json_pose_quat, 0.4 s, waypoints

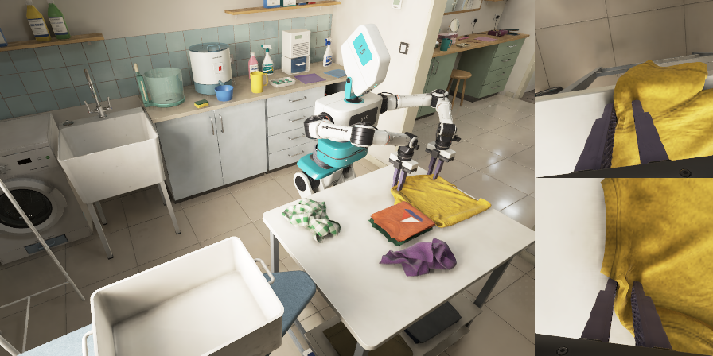R 392 23 14, 1 0 -100, 99 -13 1, 21. L 442 250 14, 1 0 -100, 99 -13 1, 23. Base. Camera 1045 -1205 952, -68 46 -57, 58 82 -3
{"right": {"position": [0.392, 0.023, 0.014], "rotation": [0.003, 0.751, 0.660, 0.007], "gripper": 0.021}, "left": {"position": [0.442, 0.250, 0.014], "rotation": [0.003, 0.750, 0.661, 0.002], "gripper": 0.023}, "base": [0.000, 0.000, 0.000]}

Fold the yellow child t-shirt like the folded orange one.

{"right": {"position": [0.391, 0.022, 0.011], "rotation": [0.002, 0.751, 0.660, 0.002], "gripper": 0.016}, "left": {"position": [0.440, 0.251, 0.011], "rotation": [0.001, 0.750, 0.661, -0.002], "gripper": 0.015}}
